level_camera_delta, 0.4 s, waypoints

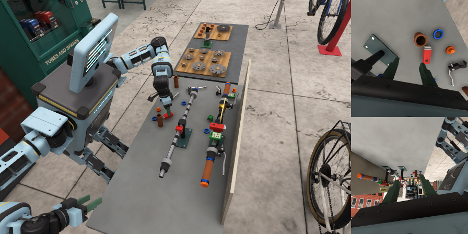R -363 757 313, 40 60 70, -92 25 31, 52. L -100 856 881, 7 100 -3, -28 5 96, 54. Base. Camera 987, -5 72 69, 100 6 0

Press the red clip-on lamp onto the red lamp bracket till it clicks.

R500500500 L487573568502469509500
